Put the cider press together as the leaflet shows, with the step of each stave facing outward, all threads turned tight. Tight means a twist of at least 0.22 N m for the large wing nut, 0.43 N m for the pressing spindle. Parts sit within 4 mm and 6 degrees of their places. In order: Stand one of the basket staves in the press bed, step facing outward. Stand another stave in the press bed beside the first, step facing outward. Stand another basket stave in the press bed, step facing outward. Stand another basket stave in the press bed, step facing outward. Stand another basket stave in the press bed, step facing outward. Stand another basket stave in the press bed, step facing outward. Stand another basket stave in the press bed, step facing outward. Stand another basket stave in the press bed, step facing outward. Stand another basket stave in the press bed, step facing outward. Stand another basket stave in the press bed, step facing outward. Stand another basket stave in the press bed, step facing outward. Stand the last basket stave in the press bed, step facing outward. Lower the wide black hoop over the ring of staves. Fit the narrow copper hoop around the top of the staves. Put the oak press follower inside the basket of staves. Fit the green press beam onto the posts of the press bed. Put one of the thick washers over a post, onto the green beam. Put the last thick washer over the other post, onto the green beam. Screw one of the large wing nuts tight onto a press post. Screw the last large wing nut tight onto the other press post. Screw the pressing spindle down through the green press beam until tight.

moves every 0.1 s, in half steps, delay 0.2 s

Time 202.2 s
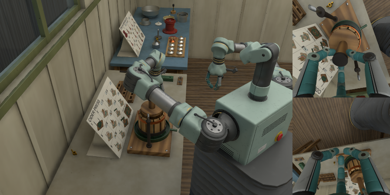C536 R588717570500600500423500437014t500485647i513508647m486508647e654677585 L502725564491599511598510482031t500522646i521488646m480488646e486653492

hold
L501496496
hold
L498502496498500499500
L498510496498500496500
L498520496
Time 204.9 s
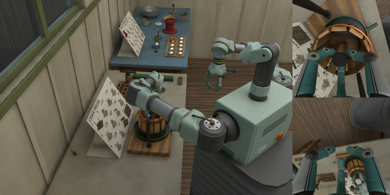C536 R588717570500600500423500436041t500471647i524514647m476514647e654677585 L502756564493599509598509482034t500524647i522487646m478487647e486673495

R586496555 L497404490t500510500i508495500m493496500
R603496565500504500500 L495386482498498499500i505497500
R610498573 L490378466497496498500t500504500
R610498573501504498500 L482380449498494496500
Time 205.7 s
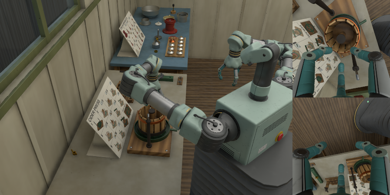C536 R616717589500600499421500439084t500450647i543525647m457525647e682674575 L499727556494599508599507485053t500535647i530482646m470483647e480654486

R609498574501504498500 L452482373495492497500
R607496573501504498500 L451490372495492497500
R599496567501504498500 L449492371495492497500
R587498557 L449494371495492497500
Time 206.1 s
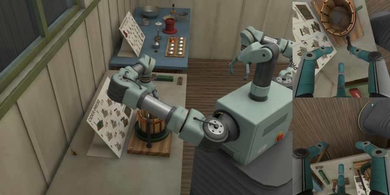C536 R635717602499600499420499440084t500450647i543525647m457525647e694673567 L491719536495600506599505490054t500535647i530482646m470483647e471648467

R558498536 L451494372495492497500
L451492372497492498500
L451492372495490497500
L451492372496492495500
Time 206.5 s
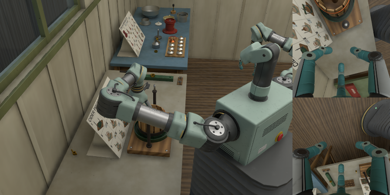C536 R651717613500600499419499442084t500450647i543525647m457525647e699672563 L482718514497600503600503494054t500535647i530482646m470483647e464648445

L454494382496492495500
L462494397497494498500
L476496434
hold
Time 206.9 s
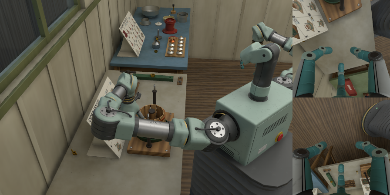C536 R651717614500600500419500442084t500450647i543525647m457525647e699672563 L474717492500600502600500500054t500535647i530482646m470483647e462651422

R500498500500502500500
hold
hold
hold
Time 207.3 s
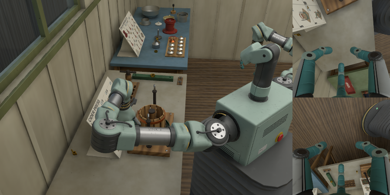C536 R651717614500600500419500442084t500450647i543525647m457525647e699672563 L470717484500600501600500501054t500535647i530482646m470483647e463653414

B503496506
B507488516
B513479529
B519472540
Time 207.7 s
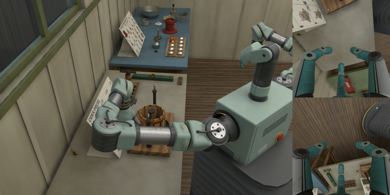C536 R651717614500600500418500442084t500450647i543525647m457525647e698672564 L470717484500600500600500502054t500535647i530482646m470483647e464653414

B525465550
B529458559
B533452567
B536449574
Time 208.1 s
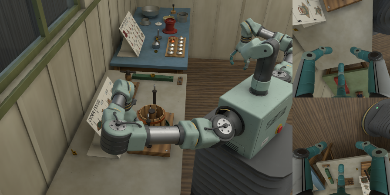C536 R637717631500600500425500434084t500450647i543525647m457525647e690672587 L472717482500600500599500512054t500535647i530482646m470483647e473652412

L502496497 B539446578
B540445581
B541444582
B540445581
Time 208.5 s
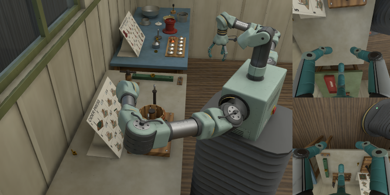C536 R607717660500600500441500420084t500450647i543525647m457525647e668672627 L477717479500600500595500533054t500535647i530482646m470483647e492652411

R501496496 B538446578
B536450573
B533454566
B528459558
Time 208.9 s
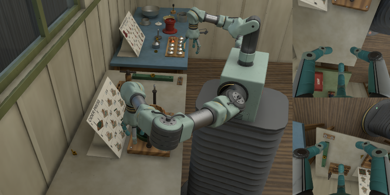C536 R567717683500600499461500408084t500450647i543525647m457525647e633672665 L482717478500600500584500554054t500535647i530482646m470483647e513653414

B523466549
B518473538
B512481526
B506490514
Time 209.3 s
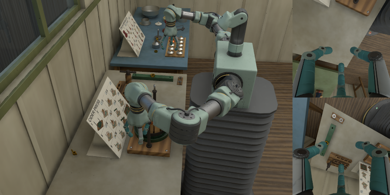C536 R534717694501600499477500403084t500450647i543525647m457525647e603672688 L486717477500600500574500568054t500535647i530482646m470483647e528653419

hold
hold
hold
hold
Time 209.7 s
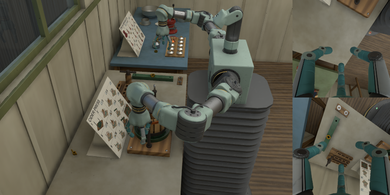C536 R524717696501600500482500402084t500450647i543525647m457525647e594672693 L487717477500600500570500571054t500535647i530482646m470483647e532653421

hold
hold
hold
hold
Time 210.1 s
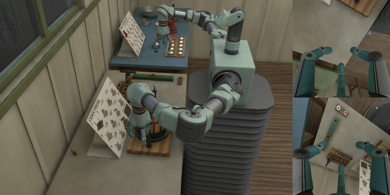C536 R525717696500600500482500402084t500450647i543525647m457525647e594672693 L487717476500600500570500571054t500535647i530482646m470483647e531652421

hold
R494526505
R483558517
R473590528
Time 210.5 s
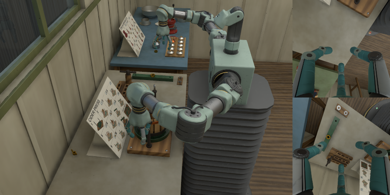C536 R525717696500600500482500402084t500450647i543525647m457525647e594672693 L487717477500600500570500571054t500535647i530482646m470483647e531653421

R470604533
R469612534
R467614536
R469612534502498501500
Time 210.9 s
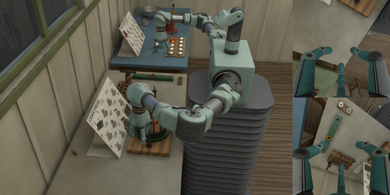C536 R520730700501600499482500402084t500450647i543525647m457525647e590676693 L487717477500600500570500571054t500535647i530482646m470483647e531653421

R469612534
R469612534
R467614536
R469614534
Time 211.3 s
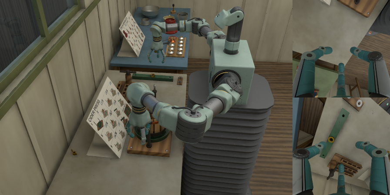C536 R515751706501600499483500401084t500450647i543525647m457525647e583683691 L487717477500600500570500571054t500535647i530482646m470483647e531653421

R471612531
R479604522
R488590514
R497558505
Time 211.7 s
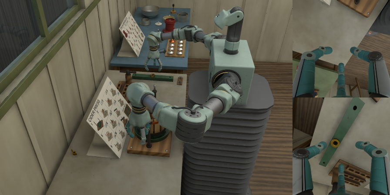C536 R509772713501600499483500401084t500450647i543525647m457525647e571693687 L487717477500600500570500571054t500535647i530482646m470483647e531653421

R500526500
hold
hold
hold
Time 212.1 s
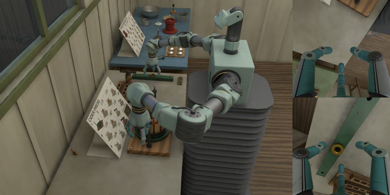C536 R507784715501600500483500401084t500450647i543525647m457525647e564700682 L487717477500600500570500571054t500535647i530482646m470483647e531653421

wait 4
R502496497
hold
hold
R501496498
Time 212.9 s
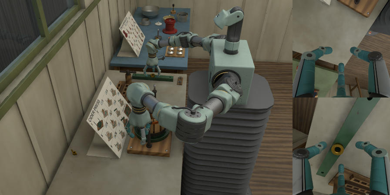C536 R507784715500600500483500401084t500450647i543525647m457525647e565700682 L487717477500600500570500571054t500535647i530482646m470483647e531653421

hold
R501506498500500503500
R500526500
R500542500
R498550499
R501542498
